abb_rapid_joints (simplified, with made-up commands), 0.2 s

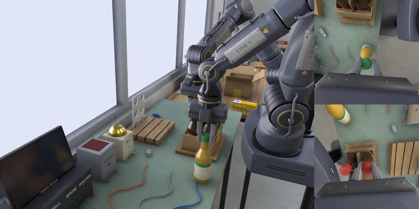R joints -34 49 21 92 -32 62 -19, 360 121 164, -1 0 -100, 100 -1 -1, 27. L joints 14 -3 0 134 -27 47 -86, 275 299 159, 0 0 -100, -100 0 0, 27. Torso joints 525. Base. Camera 134 1017 555, 37 -85 -37, -92 -40 2
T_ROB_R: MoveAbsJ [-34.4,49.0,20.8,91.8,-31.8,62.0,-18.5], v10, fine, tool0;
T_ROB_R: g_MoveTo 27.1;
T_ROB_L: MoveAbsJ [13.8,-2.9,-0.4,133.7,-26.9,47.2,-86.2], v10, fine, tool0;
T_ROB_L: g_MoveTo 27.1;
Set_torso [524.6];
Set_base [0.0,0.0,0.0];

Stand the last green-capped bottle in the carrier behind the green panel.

T_ROB_R: MoveAbsJ [-34.5,48.8,20.7,92.1,-32.1,61.7,-18.2], v10, fine, tool0;
T_ROB_R: g_MoveTo 44.1;
T_ROB_L: MoveAbsJ [13.8,-2.9,-0.3,133.7,-27.0,47.2,-86.0], v10, fine, tool0;
T_ROB_L: g_MoveTo 0.0;
